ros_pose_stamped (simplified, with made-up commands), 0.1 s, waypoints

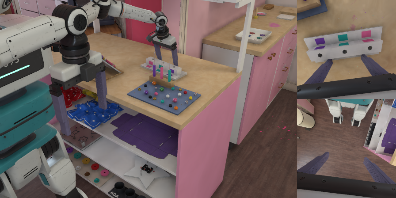R 371 37 235, 0 0 -100, 0 100 0, 128. L 165 846 35, 5 26 -97, -98 19 0, 104. Base. Camera 853 -380 665, -47 71 -52, 84 55 -1
right_pose: {position: {x: 0.3707, y: 0.0369, z: 0.2352}, orientation: {x: 0.000, y: -1.000, z: 0.000, w: 0.000}}
right_gripper: {position: 0.1280}
left_pose: {position: {x: 0.1648, y: 0.8457, z: 0.0348}, orientation: {x: -0.630, y: 0.765, z: 0.085, w: 0.101}}
left_gripper: {position: 0.1040}
base: {forward: 0.0000, left: 0.0000, turn_left: 0.000}

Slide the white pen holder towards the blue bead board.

right_pose: {position: {x: 0.3711, y: 0.0368, z: 0.2352}, orientation: {x: 0.000, y: -1.000, z: 0.000, w: 0.000}}
left_pose: {position: {x: 0.1630, y: 0.8368, z: 0.0348}, orientation: {x: -0.630, y: 0.766, z: 0.085, w: 0.099}}
base: {forward: 0.0001, left: -0.0002, turn_left: 0.000}
